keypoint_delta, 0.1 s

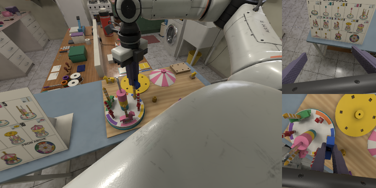R -35 306 320, 0 100 1, 67 0 74, 17. L -433 146 -199, -39 76 51, 80 0 60, 128. Base. Head -37 52. Camera 497, 0 78 62, 100 0 0

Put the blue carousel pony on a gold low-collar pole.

R501529500510500513487500487 L500500500 B500500500 E501500
